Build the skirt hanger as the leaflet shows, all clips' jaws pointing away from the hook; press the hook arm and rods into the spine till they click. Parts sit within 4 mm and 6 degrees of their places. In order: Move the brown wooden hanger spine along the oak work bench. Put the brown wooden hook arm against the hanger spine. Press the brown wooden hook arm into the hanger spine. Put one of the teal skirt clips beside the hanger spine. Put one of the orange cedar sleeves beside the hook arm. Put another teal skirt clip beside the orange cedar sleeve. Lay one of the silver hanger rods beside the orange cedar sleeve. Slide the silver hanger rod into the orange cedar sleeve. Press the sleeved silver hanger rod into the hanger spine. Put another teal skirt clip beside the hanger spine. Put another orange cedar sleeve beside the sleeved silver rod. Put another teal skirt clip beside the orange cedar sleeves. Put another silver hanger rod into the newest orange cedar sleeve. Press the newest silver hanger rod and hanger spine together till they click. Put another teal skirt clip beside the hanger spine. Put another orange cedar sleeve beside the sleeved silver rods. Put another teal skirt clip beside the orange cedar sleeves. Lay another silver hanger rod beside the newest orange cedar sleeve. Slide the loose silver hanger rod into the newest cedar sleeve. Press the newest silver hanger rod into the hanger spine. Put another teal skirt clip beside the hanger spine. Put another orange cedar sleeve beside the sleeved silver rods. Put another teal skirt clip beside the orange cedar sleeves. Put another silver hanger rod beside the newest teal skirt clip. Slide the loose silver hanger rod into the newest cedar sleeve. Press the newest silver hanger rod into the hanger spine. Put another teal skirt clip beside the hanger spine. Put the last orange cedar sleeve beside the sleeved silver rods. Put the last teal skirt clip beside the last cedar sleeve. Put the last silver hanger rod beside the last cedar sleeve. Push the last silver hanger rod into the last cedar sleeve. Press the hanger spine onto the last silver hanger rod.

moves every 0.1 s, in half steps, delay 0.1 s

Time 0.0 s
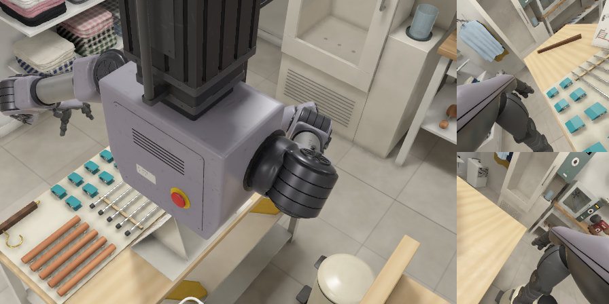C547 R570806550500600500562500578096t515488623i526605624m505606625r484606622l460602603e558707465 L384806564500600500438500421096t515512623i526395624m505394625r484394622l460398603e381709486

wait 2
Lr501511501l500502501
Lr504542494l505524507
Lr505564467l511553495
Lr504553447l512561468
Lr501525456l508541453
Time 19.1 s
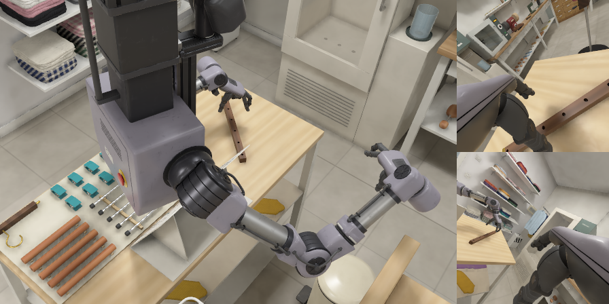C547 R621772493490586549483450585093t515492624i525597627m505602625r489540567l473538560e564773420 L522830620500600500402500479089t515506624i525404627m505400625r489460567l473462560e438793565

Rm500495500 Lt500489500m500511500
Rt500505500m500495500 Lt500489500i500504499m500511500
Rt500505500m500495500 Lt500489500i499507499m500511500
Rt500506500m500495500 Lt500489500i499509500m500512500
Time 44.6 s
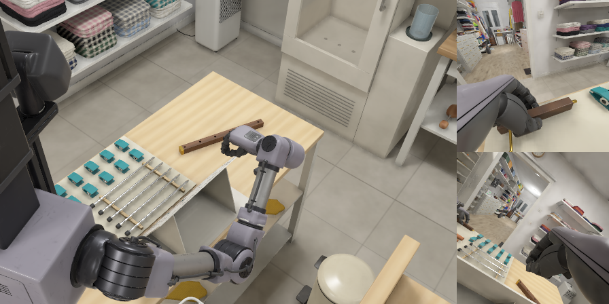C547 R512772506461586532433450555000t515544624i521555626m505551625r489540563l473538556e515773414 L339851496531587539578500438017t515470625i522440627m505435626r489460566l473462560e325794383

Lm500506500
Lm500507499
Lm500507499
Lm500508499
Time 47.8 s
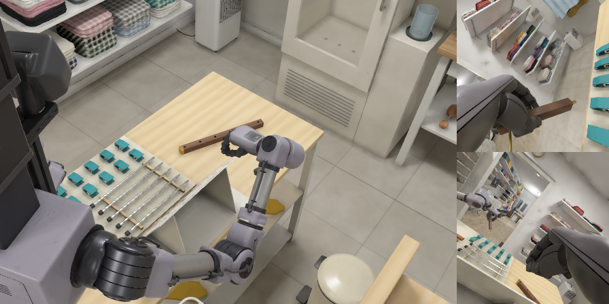C547 R513772506461586532433450555000t515544624i521555626m505551625r489540563l473538556e515773414 L357814529470592525516531406012t515468624i522441625m505441626r488457556l472460551e361805419

hold
hold
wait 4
B501500498
B505501489
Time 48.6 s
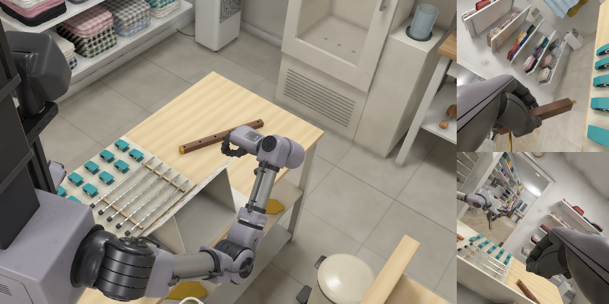C547 R513772506461586532433450555000t515544624i521555626m505551625r489540563l473538556e515773414 L357813529470592525516531406012t515468624i522441625m505441626r488457556l472460551e361805419

B511502475
B518503460
B523504448
L502500502 B527505438
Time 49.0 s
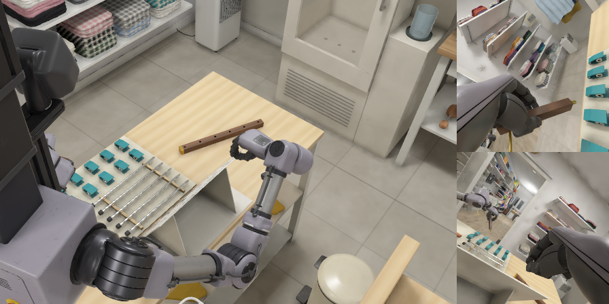C547 R522772502463586534437450559000t515544624i521555626m505551625r489540563l473538556e518773410 L368813536471592527509531405012t515468624i522441625m505441626r488457556l472460551e364805427

B529505432
B531505429
B531505429
B529504434
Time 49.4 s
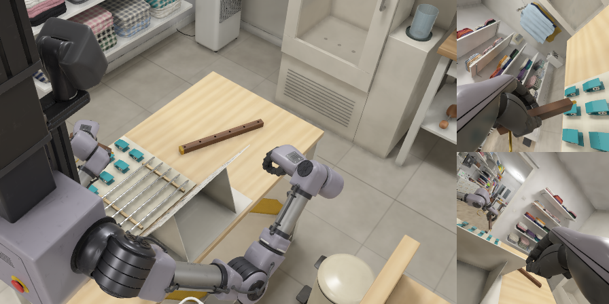C547 R546772489471586541451450571000t515544624i521555626m505551625r489540563l473538556e523773399 L402814553477592533490531405012t515468624i522441625m505441626r488457556l472460551e377805447

B526504441
B521503451
B516503461
B510502475
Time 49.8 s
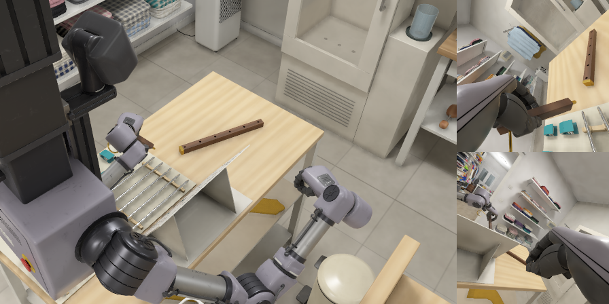C547 R565772473479586546464450579000t515544624i521555626m505551625r489540563l473538556e527773389 L436813562484592536473531409012t515468624i522441625m505441626r488457556l472460551e391805462

hold
hold
hold
hold
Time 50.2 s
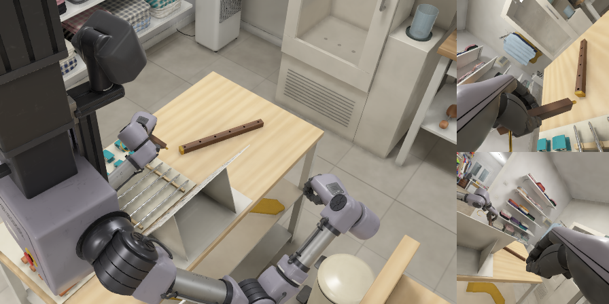C547 R569772468481586547468450580000t515544624i521555626m505551625r489540563l473538556e527773386 L444814563485592537469531410012t515468624i522441625m505441626r488457556l472460551e395805465

hold
hold
hold
hold
L518500509503510512500
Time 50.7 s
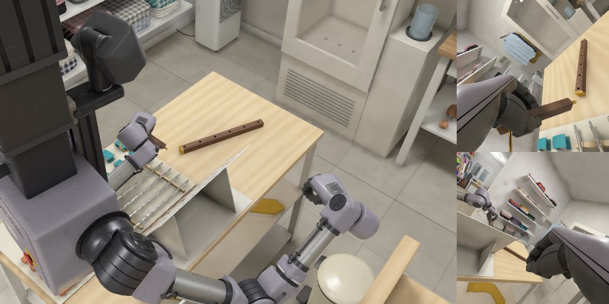C547 R569772468481586547468450580000t515544624i521555626m505551625r489540563l473538556e527773386 L444813563485592537469531410012t515468624i522441625m505441626r488457556l472460551e395805465

L538500521508518523500
L547500524510520527500
L544502523510520527500
L543502522509522528500
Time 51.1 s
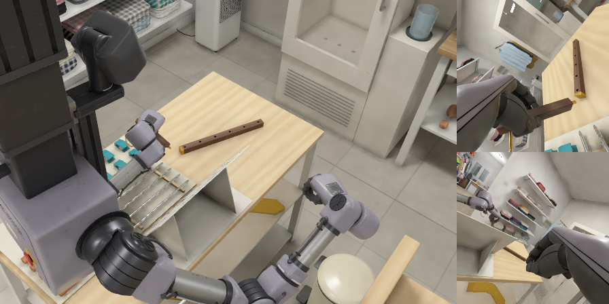C547 R569772468481586547468450580000t515544624i521555626m505551625r489540563l473538556e527773386 L450813567477587543455530416012t515468624i522441625m505441626r488457556l472460551e401804467

L542500523509522528500
L542500523510522527500
L543502522510522527500
L543504522509522528500
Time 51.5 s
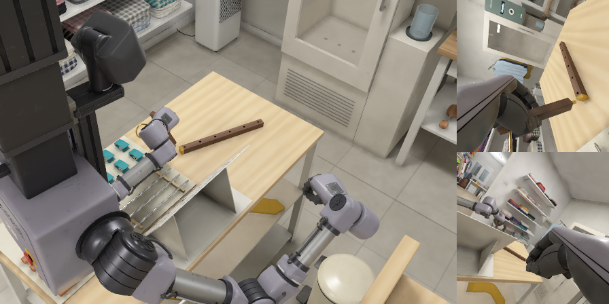C547 R569772468481586547468450580000t515544624i521555626m505551625r489540563l473538556e527773386 L459813573467578554436523427012t515468624i522441625m505441626r488457556l472460551e408802471

L542502523508520526500
L543502525510522527500
L542502523510522527500
L542508523509522528500
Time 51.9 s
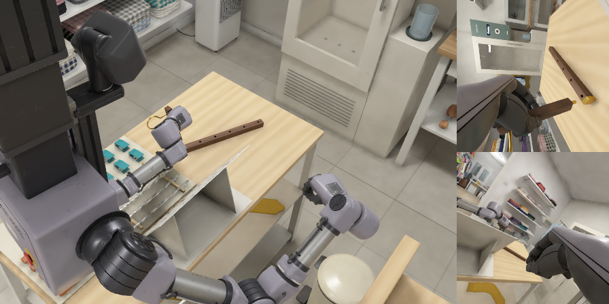C547 R569772468481586547468450580000t515544624i521555626m505551625r489540563l473538556e527773386 L468814578461566565421513440012t515468624i522441625m505441626r488457556l472460551e415799475

L539516522509520525500i499518492m500516492
L527534516507514517500
L514548507504510509500
L505534504
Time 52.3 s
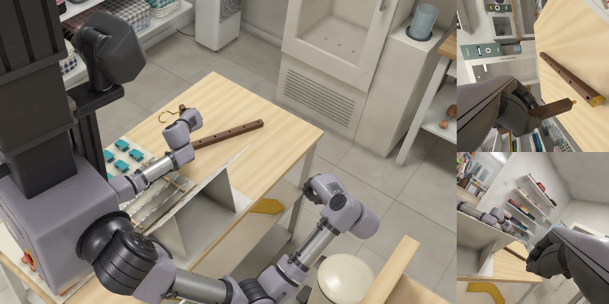C547 R569772468481586547468450580000t515544624i521555626m505551625r489540563l473538556e527773386 L476817583459554574413501451012t515468624i521441625m505441626r488457556l472460551e419796480

L501510502
hold
hold
hold
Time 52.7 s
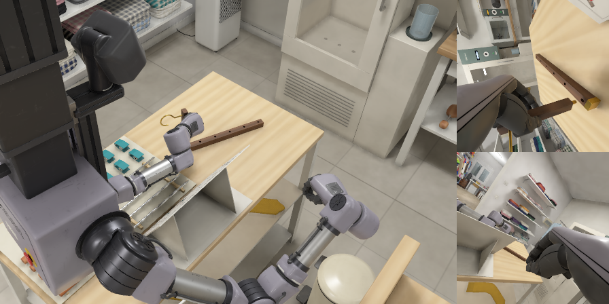C547 R569772468481586547468450580000t515544624i521555626m505551625r489540563l473538556e527773386 L477822584460553575412500453012t515468624i521441625m505441626r488457556l472460551e419796480

hold
hold
hold
hold
hold
hold
hold
hold
L500500500
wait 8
L500506500
L498512501499498503500
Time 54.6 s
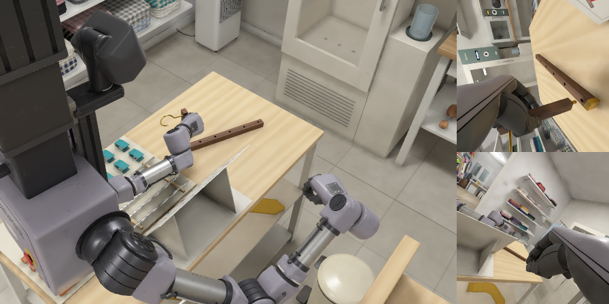C547 R569772468481586547468450580000t515544624i521555626m505551625r489540563l473538556e527773386 L477822584460553575411500453012t515468624i521441625m505441626r488457556l472460551e419796480

L498514501
L500512500
L500508500
hold
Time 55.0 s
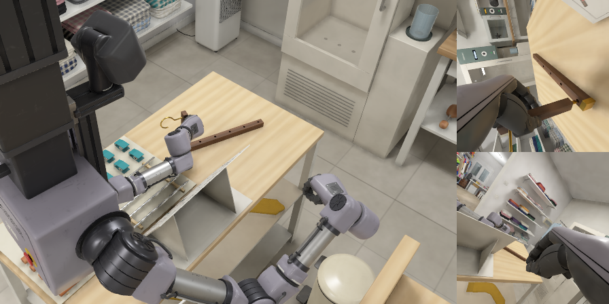C547 R569772468481586547468450580000t515544624i521555626m505551625r489540563l473538556e527773386 L476825584459553575412498453012t515468624i521441625m505441626r488457556l472460551e419796481

hold
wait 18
L501498502
L501496502
hold
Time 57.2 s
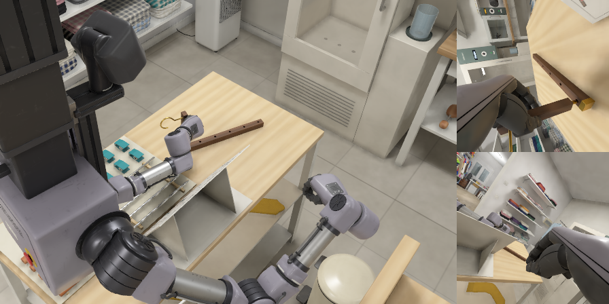C547 R569772468481586547468450580000t515544624i521555626m505551625r489540563l473538556e527773386 L477825584459553575412499453012t515468624i521441625m505441626r488457556l472460551e419796481

hold
hold
L501500502
hold
hold
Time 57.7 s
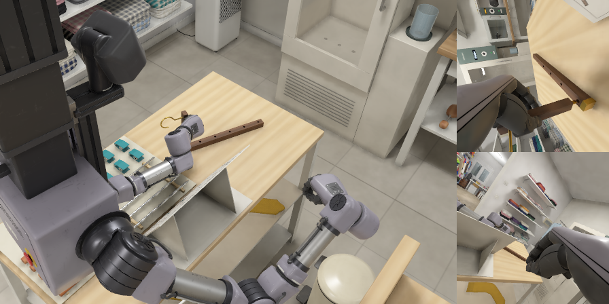C547 R569772468481586547468450580000t515544624i521555626m505551625r489540563l473538556e527773386 L477825584459553575412499453012t515468624i521441625m505441626r488457556l472460551e419796481

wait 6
L500502500
L499506498
L499508498
L500508500
L500508500
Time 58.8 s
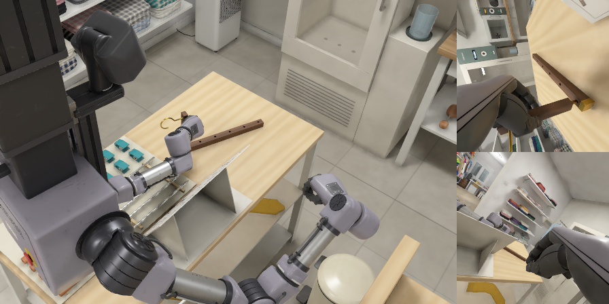C547 R569772468481586547468450580000t515544624i521555626m505551625r489540563l473538556e527773386 L477826584459553575412499453012t515468624i521441625m505441626r488457556l472460551e419796481

L500508500
hold
hold
hold
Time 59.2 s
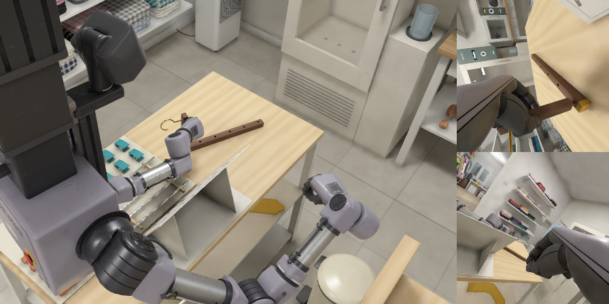C547 R569772468481586547468450580000t515544624i521555626m505551625r489540563l473538556e527773386 L477827584459553575412499453012t515468624i521441625m505441626r488457556l472460551e418796481

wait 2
L500502500
L500508500
L500514500
L500518500
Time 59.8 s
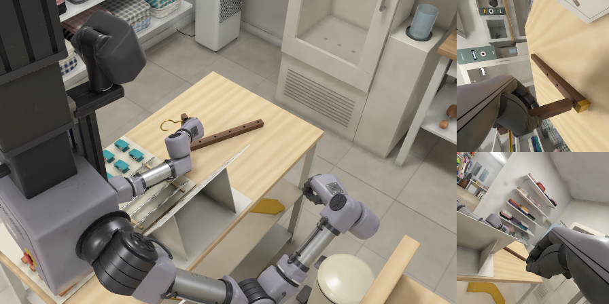C547 R569772468481586547468450580000t515544624i521555626m505551625r489540563l473538556e527773386 L477828584459553575412499453012t515468624i521441625m505441626r488457556l472460551e418796482

L500520500
L500520500
L499526498
L495530496
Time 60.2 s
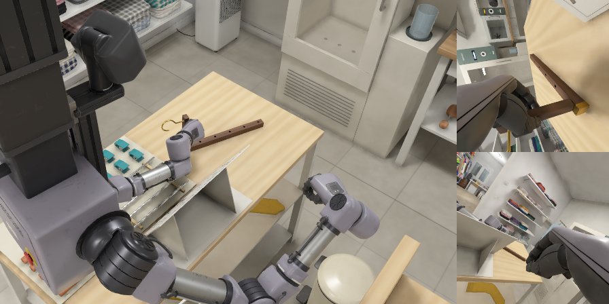C547 R569772468481586547468450580000t515544624i521555626m505551625r489540563l473538556e527773386 L477830585459552575412499453012t513468624i521442625m505441626r488457556l472460551e418796482

L494532494
L494532494t508467486i499515494m500517491
L495526496
L495520496
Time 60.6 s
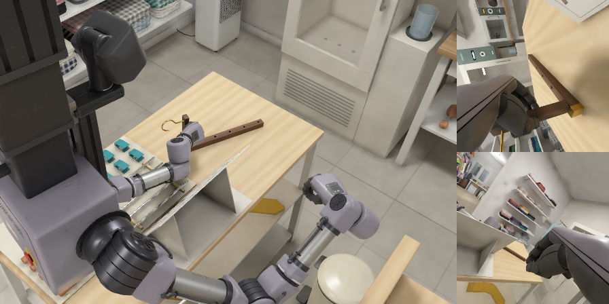C547 R569772468481586547468450580000t515544624i521555626m505551625r489540563l473538556e527773386 L477834585459552575412499453012t510468624i521442625m505441625r488457556l472460551e418796483

hold
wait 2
L495518496
L495522496
hold
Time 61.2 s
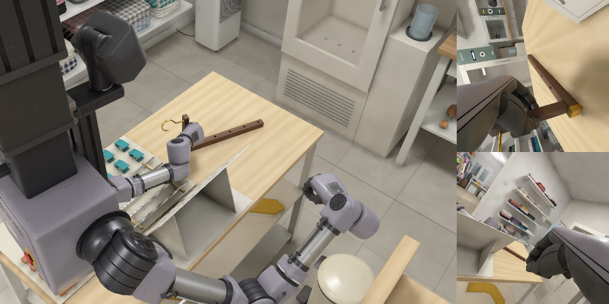C547 R569772468481586547468450580000t515544624i521555626m505551625r489540563l473538556e527773386 L477834585459552575412499453012t509468624i521442625m505442625r488457556l472460551e418796483

hold
hold
L495524496
L495528496
hold
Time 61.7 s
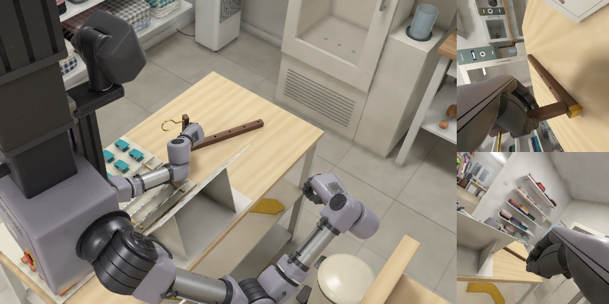C547 R569772468481586547468450580000t515544624i521555626m505551625r489540563l473538556e527773386 L477835585459551575412500453012t508469623i521442624m505442625r488457556l472460551e418796483

hold
hold
hold
L494510494
L494506494
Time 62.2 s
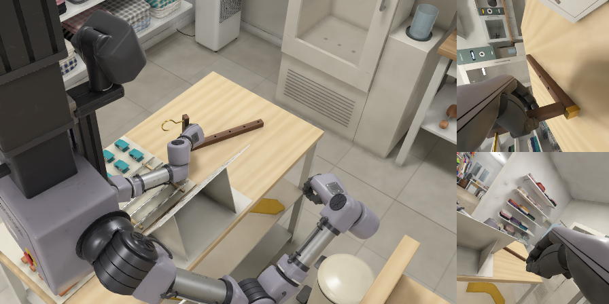C547 R569772468481586547468450580000t515544624i521555626m505551625r489540563l473538556e527773386 L477836585459552575412499453012t509469624i521442624m505442625r488457556l472460551e418796484

L495502496
L496500498
L496500498
L499500498t508467485
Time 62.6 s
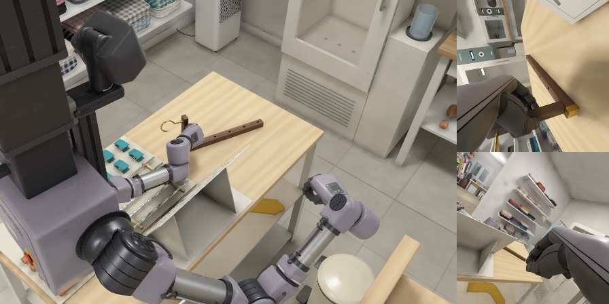C547 R569772468481586547468450580000t515544624i521555626m505551625r489540563l473538556e527773386 L477836584459552575412499453012t510469624i521442625m505442625r488457556l472460551e418796483

hold
hold
hold
hold
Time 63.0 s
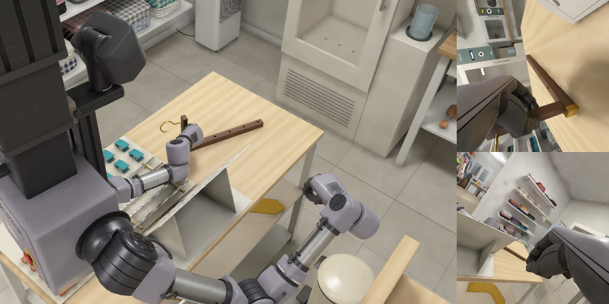C547 R569772468481586547468450580000t515544624i521555626m505551625r489540563l473538556e527773386 L476836584459553575412499453012t509469624i521442625m505442625r488457556l472460551e418796483

Lt506467486
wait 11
Lt505467486m500516492
hold
hold
hold
hold
hold
L500500500499500503500
hold
hold
hold
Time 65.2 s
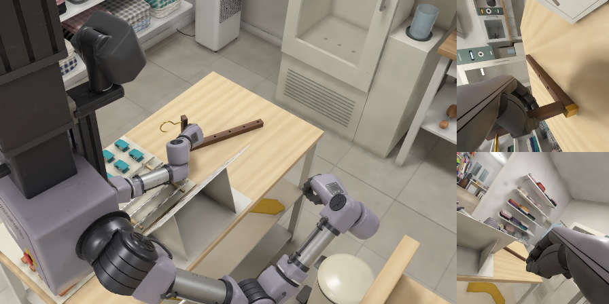C547 R569772468481586547468450580000t515544624i521555626m505551625r489540563l473538556e527773386 L476836584459552575412498453012t509469624i521442625m505442625r488457556l472460551e418796483

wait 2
L493496512486500493500
L488494522474498486500
L488494525470498484500
L490496521468498485500
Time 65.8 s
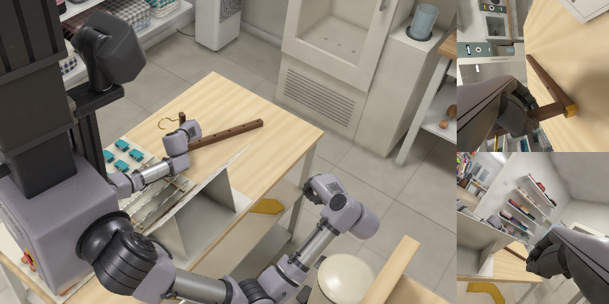C547 R569772468481586547468450580000t515544624i521555626m505551625r489540563l473538556e527773386 L475835587463564567412499452012t509469624i521442625m505442625r488457556l472460551e418795485

L491498518468496485500
L491500518467494483500t505467486
L492502517467494483500
L493506514469494482500
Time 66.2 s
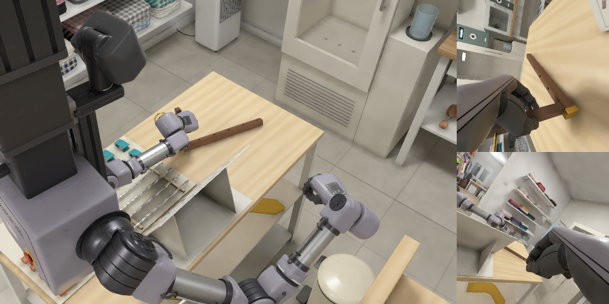C547 R569772468481586547468450580000t515544624i521555626m505551625r489540563l473538556e527773386 L473835591471582549414499450012t508469624i521442625m505442625r488457556l472460551e417793492

L493506512470492484500
L494508509469492482500
L496510508469492482500
L496508508472490483500
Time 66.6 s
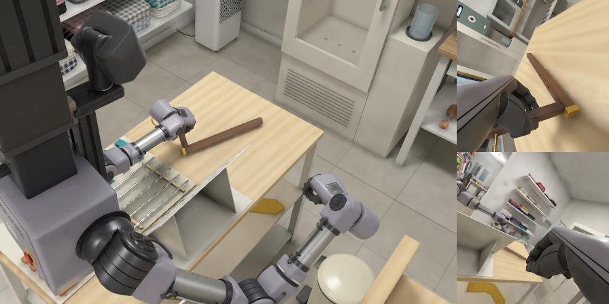C547 R569772468481586547468450580000t515544624i521555626m505551625r489540563l473538556e527773386 L472837592481594527416499445012t508469623i521442625m505442625r488457556l472460551e415790500

L498512504472490480500
L497514499472490480500
L496516498472488480500
L498516497472488480500
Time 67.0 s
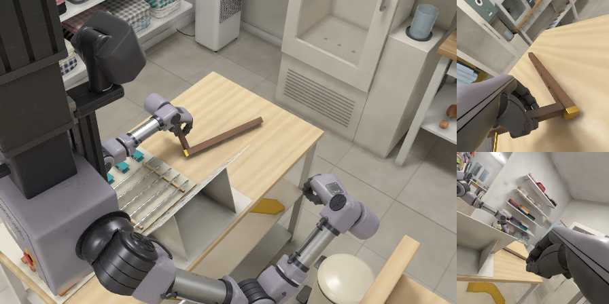C547 R569772468481586547468450580000t515544624i521555626m505551625r489540563l473538556e527773386 L472840592494600506421499439012t507469623i521442625m505442625r488457556l472460551e412787507

L500518493475488481500
L501518490477488479500
L501520487476486478500
L502520484477486479500
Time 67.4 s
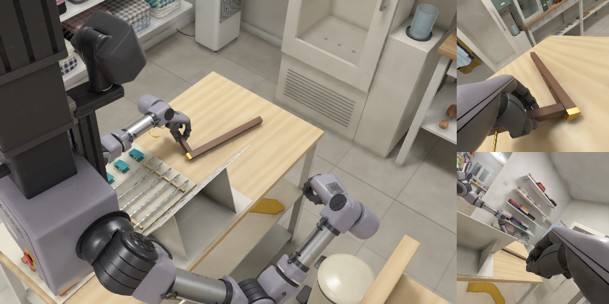C547 R569772468481586547468450580000t515544624i521555626m505551625r489540563l473538556e527773386 L473845589511599487427499431011t507468623i521443624m505442625r488457556l472460551e409786511

L504522481478486478500
L506522479481486479500
L504520481482488481500
L507518481485488481500
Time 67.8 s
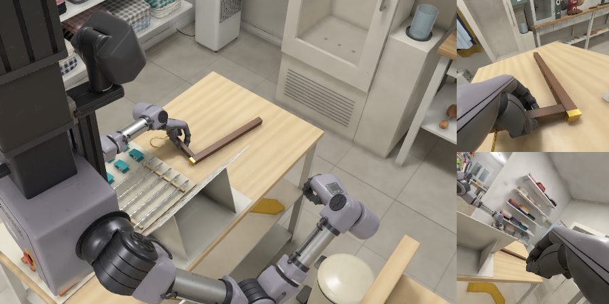C547 R569772468481586546468450580000t515544624i521555626m505551625r489540563l473538556e527773386 L474849585529592474435499424011t506468623i521443624m505441625r488457556l472460551e405787511

L507518481486488483500
L508516480487490484500
L504510488493494490500t509468487m500518491
L502502496498498497500
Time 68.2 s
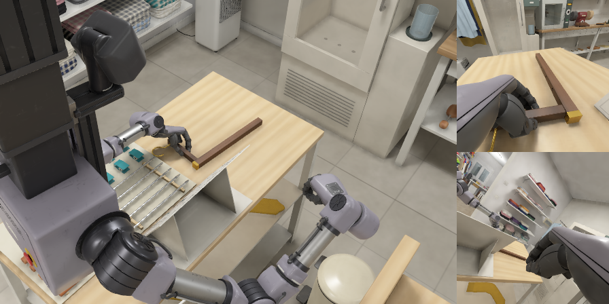C547 R569772468481586547468450580000t515544624i521555626m505551625r489540563l473538556e527773386 L476852581543585469442499418011t506468623i521443624m505441626r488457556l472460551e402789509

hold
L501502497
hold
hold
hold
hold
Lt510468486m500518490
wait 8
Lt511468487
hold
hold
hold
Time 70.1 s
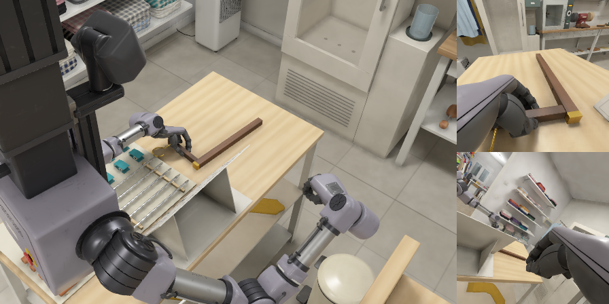C547 R569772468481586547468450580000t515544624i521555626m505551625r489540563l473538556e527773386 L476852581543585468442499419011t507468623i521443624m505441625r488457556l472460551e402789509

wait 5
L501502497500494500500
L502502496500488500500
L501502494499486498500
L501502497501486497500
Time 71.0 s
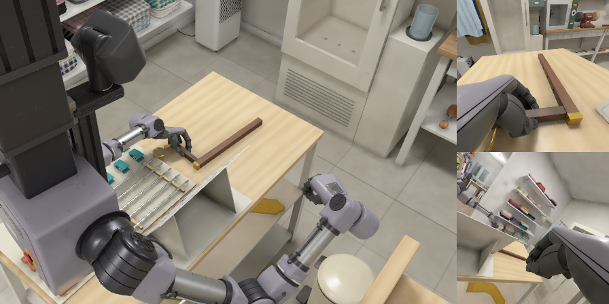C547 R569772468481586547468450580000t515544624i521555626m505551625r489540563l473538556e527773386 L477852580544585471446499416011t507468623i521443624m505441626r488457556l472460551e402790507

hold
L501502497500496500500
Lt513469487m500520489
hold
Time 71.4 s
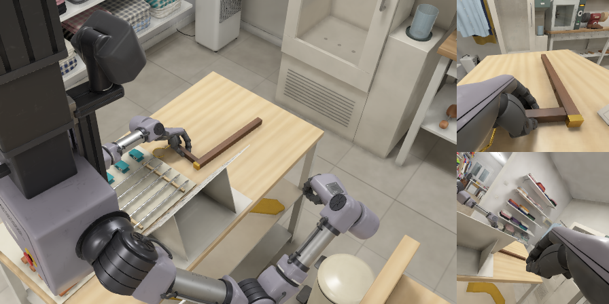C547 R569772468481586547468450580000t515544624i521555626m505551625r489540563l473538556e527773386 L477852580546584473451499413011t506468623i521443624m505440626r488457556l472460551e401792504

hold
hold
L500502500
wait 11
Lt514468487
hold
hold
hold
hold
hold
hold
hold
hold
hold
L500502500500494500500
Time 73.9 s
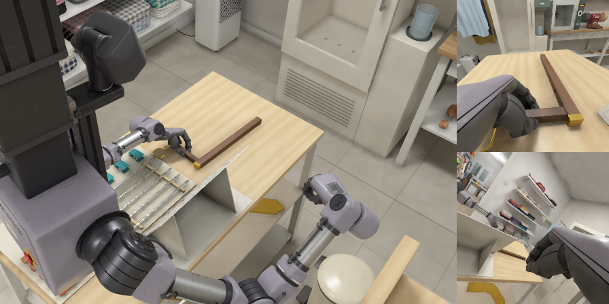C547 R569772468481586547468450580000t515544624i521555626m505551625r489540563l473538556e527773386 L477852580546584473451499413011t507468623i521443624m505440626r488457556l472460551e401792504

L500502500500490500500
L499502498500488500500
L497502499500490500500
L498502501500494500500
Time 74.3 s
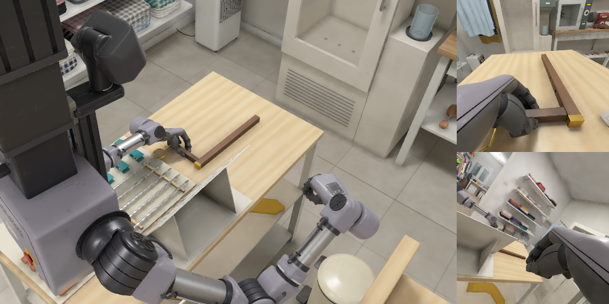C547 R569772468481586547468450580000t515544624i521555626m505551625r489540563l473538556e527773386 L477852580548584476456499410011t507468623i521443624m505440626r488457556l472460551e401793503

L500502500500496500500
hold
hold
Lm500521488
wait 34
Lt513469487m500522487
hold
hold
hold
hold
hold
hold
hold
hold
hold
hold
hold
Lt508482494i499507497m500513493
Lt501498500i500501500m500501500
Lt500501500i500499500m500499500
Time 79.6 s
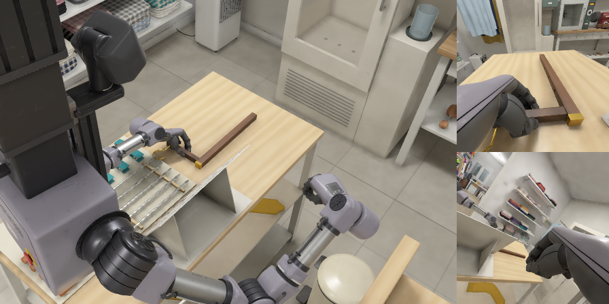C547 R569772468481586547468450580000t515544624i521555626m505551625r489540563l473538556e527773386 L477852580548585477457500410012t508469623i521443624m505441625r488457556l472460551e401794502

hold
Lt501500500i500499500m500499500
Li500499500
Lt500504500i500496500m500496500
Lt504507500i501491500m500491499r500502504l500502504
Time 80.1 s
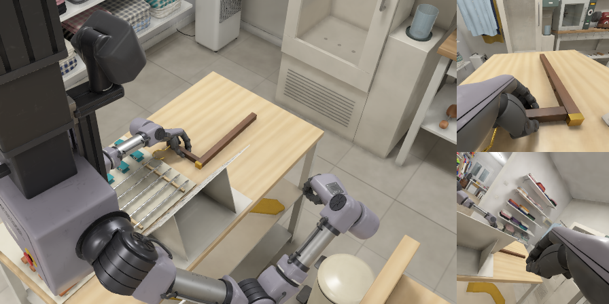C547 R569772468481586547468450580000t515544624i521555626m505551625r489540563l473538556e527773386 L477853580548585477458499409016t508471624i522441625m505438626r488457556l472460551e401794502

Lt506509501i501489501m500487499r500503506l500501504
Lt506505501m500488499r500503507l500501505
Lt504501500m500497500r500501506l500501506
Lt502499500m500502500r500500504
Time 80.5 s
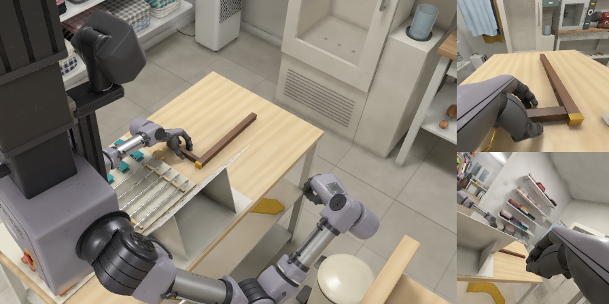C547 R569772468481586547468450580000t515544624i521555626m505551625r489540563l473538556e527773386 L477853580548585477458499409036t514479624i523430626m505425625r489461562l473461555e401794502

L495490503r500499503l500501505
L484470508l500500504
L475446517501500502500l500500501
L472430523503502505500l500500499
